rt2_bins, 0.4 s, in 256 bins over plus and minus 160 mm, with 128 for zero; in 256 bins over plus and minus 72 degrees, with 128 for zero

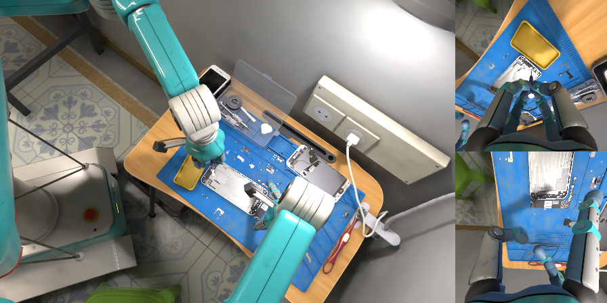R 640 -271 80, 0 0 -100, 99 -14 0, 16, tips 0 -15 111, 93 0 111, 0 14 111, -95 0 110. L 542 -85 93, 10 -6 -99, -63 77 -11, 3, tips 0 8 123, 8 0 123, 0 -8 123, -9 0 123. Base. Camera 474 -329 785, 15 33 -93, 95 -30 5

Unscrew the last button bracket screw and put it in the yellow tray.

0 128 128 128 128 128 128 223 128 128 128 128 128 128 128 128 128 128 128 128 128 129 128 126 130 158 255 128 128 128 128 128 128 128 128 128 128 128 128 128 128 128
